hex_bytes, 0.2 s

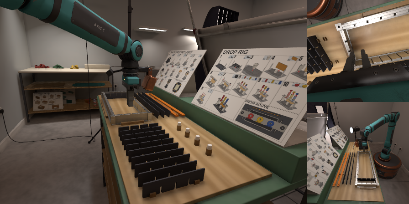R -95 207 695, 0 100 1, -37 -1 93, 20. Camera 299, 1 27 96, 100 -5 0

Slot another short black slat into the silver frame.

7FE5A2803800800800D15
